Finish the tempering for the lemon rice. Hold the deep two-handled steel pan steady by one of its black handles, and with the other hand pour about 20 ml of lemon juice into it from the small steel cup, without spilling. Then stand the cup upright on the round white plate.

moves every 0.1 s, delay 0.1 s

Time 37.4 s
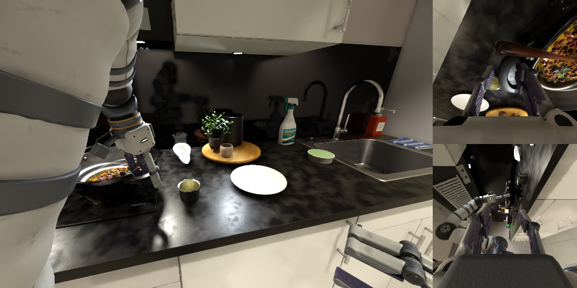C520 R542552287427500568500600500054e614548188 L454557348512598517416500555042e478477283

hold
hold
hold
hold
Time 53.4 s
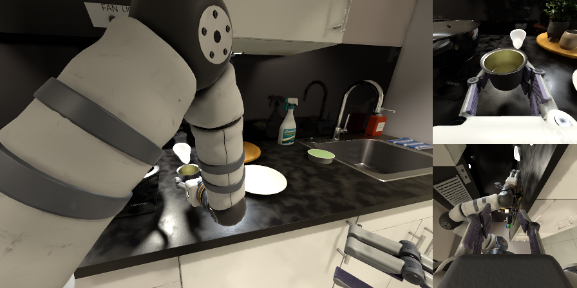C520 R542552287426500568500600500054e614548188 L478569365456527586589504545057e490490295

hold
L500498501
hold
hold
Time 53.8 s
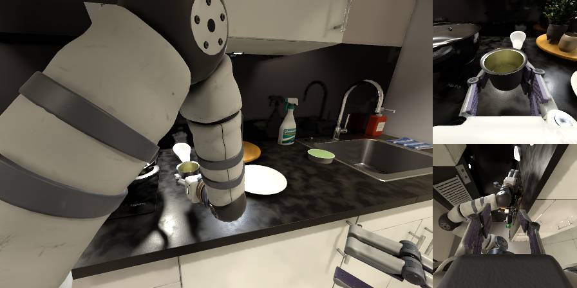C520 R542552287427500568500600500054e614548188 L478566365456527586589505545057e489488294

hold
hold
hold
hold
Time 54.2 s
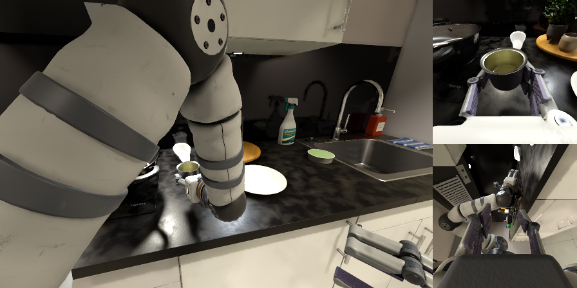C520 R542552287427500568500600500054e614548188 L478566365456527586589505545057e489488294

hold
hold
hold
hold
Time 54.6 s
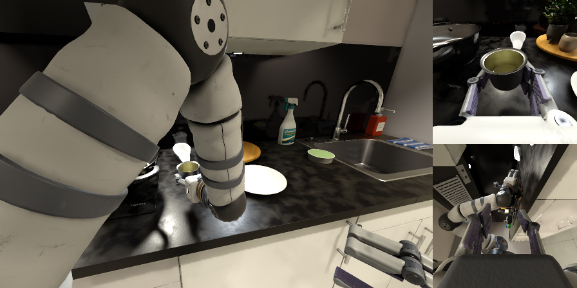C520 R542552287427500568500600500054e614548188 L478566365456527586589505545057e489488294

hold
hold
hold
hold
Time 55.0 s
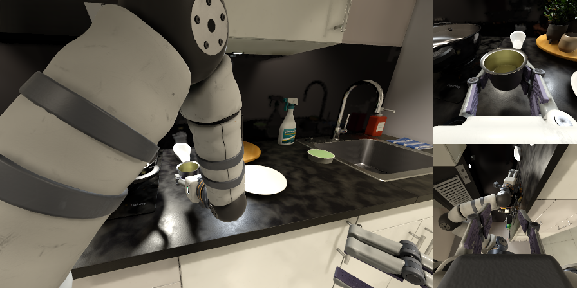C520 R542552287427500568500600500054e614548188 L478566365456527586589505545057e489488294

hold
hold
hold
hold
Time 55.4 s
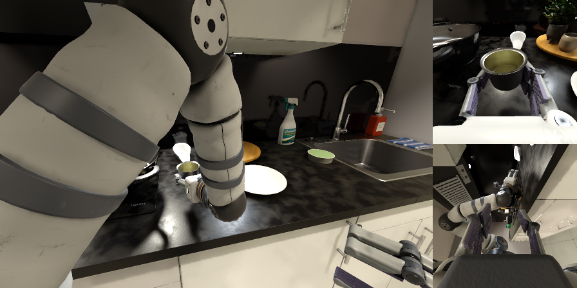C520 R542552287427500568500600500054e614548188 L478566365456527586589505545057e489488294

hold
hold
hold
hold
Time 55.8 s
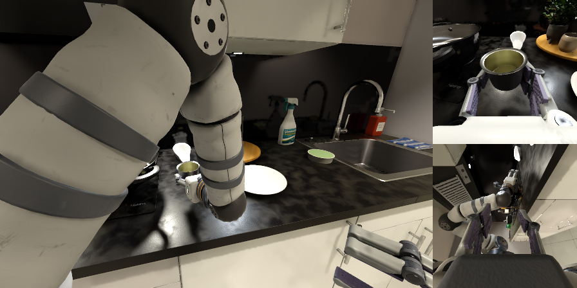C520 R542552287427500568500600500054e614548188 L478566365456527586589505545057e489488294

hold
hold
hold
hold
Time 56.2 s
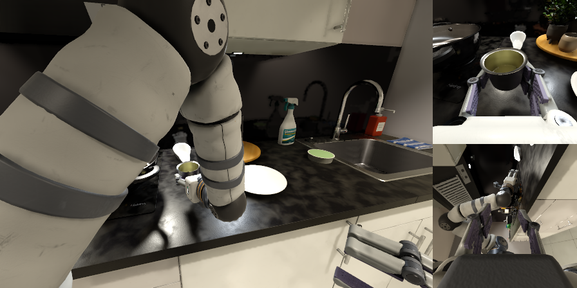C520 R542552287427500568500600500054e614548188 L478566365456527586589505545057e489488294

hold
hold
hold
hold
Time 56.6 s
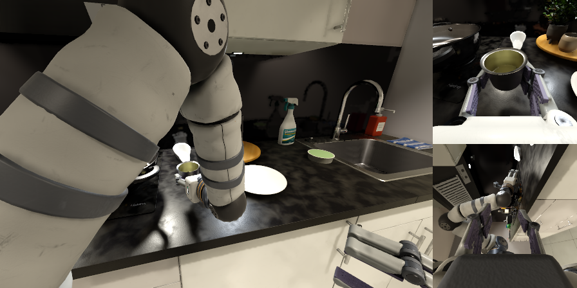C520 R542552287427500568500600500054e614548188 L478566365456527586589505545057e489488294

hold
hold
hold
hold
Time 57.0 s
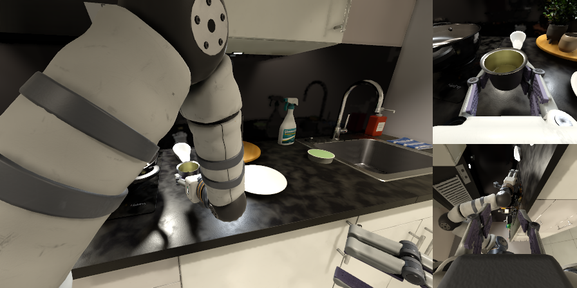C520 R542552287427500568500600500054e614548188 L478566365456527586589505545057e489488294

hold
hold
hold
hold
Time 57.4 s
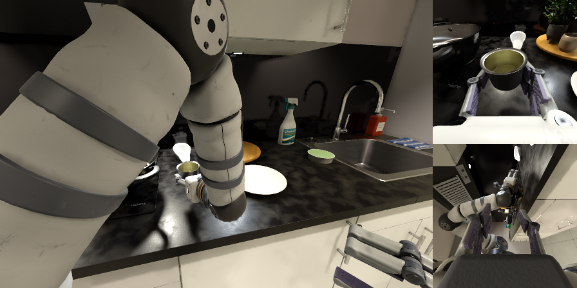C520 R542552287427500568500600500054e614548188 L478566365456527586589505545057e489488294

hold
hold
hold
hold
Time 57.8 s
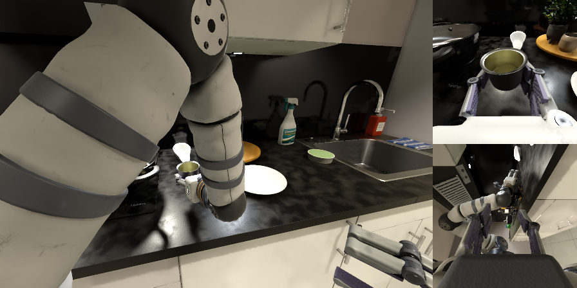C520 R542552287427500568500600500054e614548188 L478566365456527586589505545057e489488294

hold
hold
hold
hold
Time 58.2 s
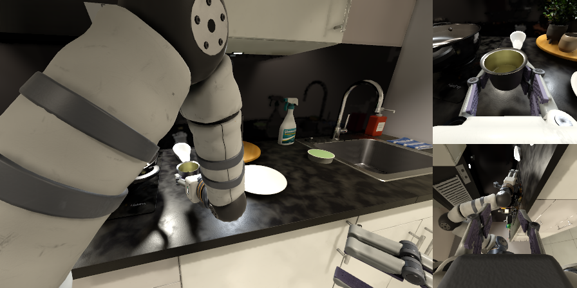C520 R542552287427500568500600500054e614548188 L478566365456527586589505545057e489488294

hold
hold
hold
hold
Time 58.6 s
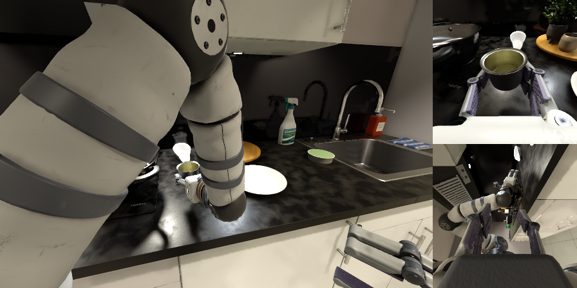C520 R542552287427500568500600500054e614548188 L478566365456527586589505545057e489488294

hold
hold
hold
hold
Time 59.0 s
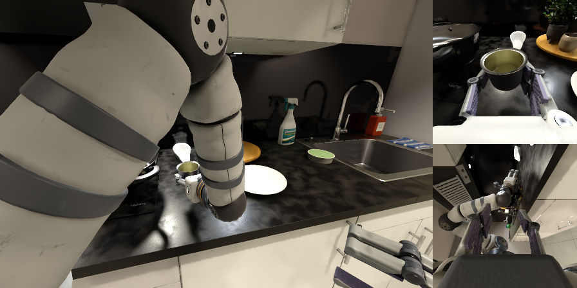C520 R542552287427500568500600500054e614548188 L478566365456527586589505545057e489488294

hold
hold
hold
hold
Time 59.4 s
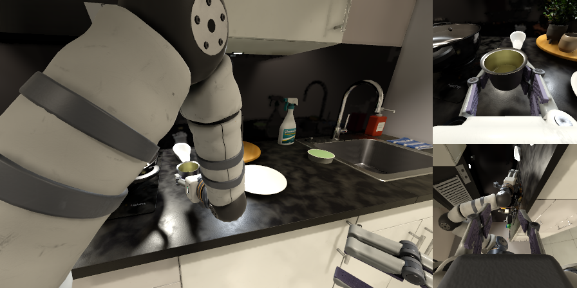C520 R542552287427500568500600500054e614548188 L478566365456527586589505545057e489488294

hold
hold
hold
hold
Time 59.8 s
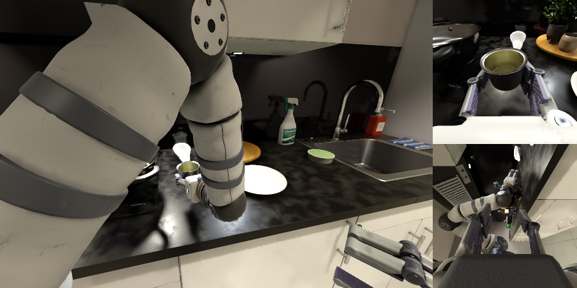C520 R542552287427500568500600500054e614548188 L478566365456527586589505545057e489488294

hold
hold
hold
Le487500512
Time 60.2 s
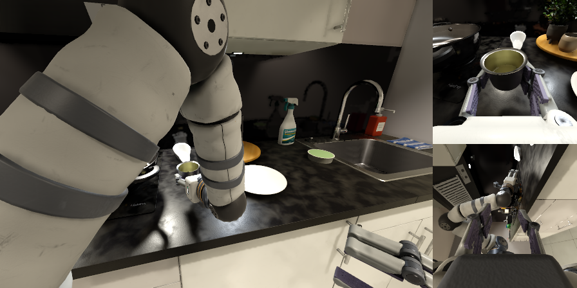C520 R542552287427500568500600500054e614548188 L478566365456527586589505545057e489488294

Le473500524
Le463502532
Le462508534
Le462512533
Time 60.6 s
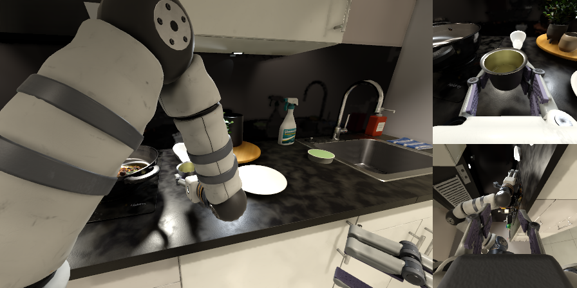C520 R542552287427500568500600500054e614548188 L478566365456527585589505545057e481488301

Le462516532
L500501500e463520531
L500500501e470520525
L500497501e482509512
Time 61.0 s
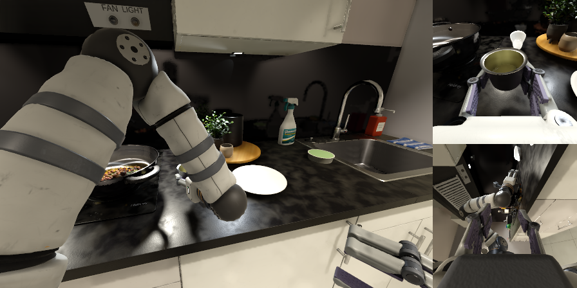C520 R542552287427500568500600500054e614548188 L478566365456527585589505545057e466494314

L500493502e489501503
L501487503500501499500e491493495
R499499500 L500480504e486489492
R497501502 L499475506500501498500
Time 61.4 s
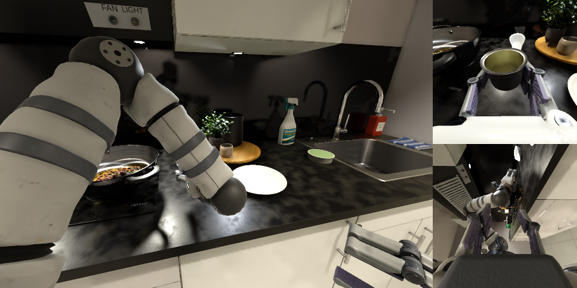C520 R542552287427500568500600500054e614548188 L478563366457527586590504544057e460496316

R493501505 L496468508500501498500
R487501509 L492462511500501498500
R481501513 L486460513499502497500e460486482
R475501517 L477463517499503497500e450492483
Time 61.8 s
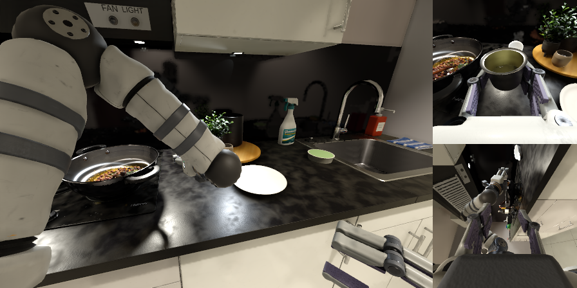C520 R538553290426500568500600500054e614548191 L476550370458529586590502543057e451490311

R470502520500499500500 L470469518499505497500e438508490
R466501521 L465477517500506498500e422539506
R465502522 L464485514500506499500e417571518
R462501525 L460490512501506500500e424594517
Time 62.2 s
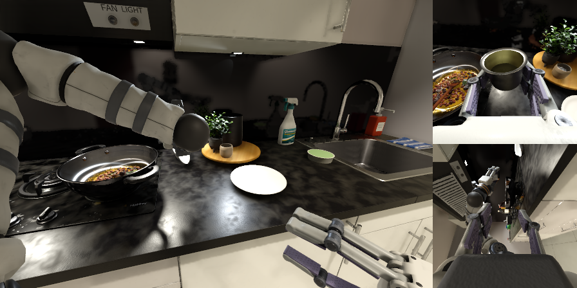C520 R526553297425500567500600500054e613551205 L465539376466533588593499536057e427493308

R459503528500500500500 L455492511501507501500e435605506
R454502530500499500500 L449494506501508501500e448611492
R452502531 L446498500501510501500e464607480
R452503531 L448502493501512502500e476596469
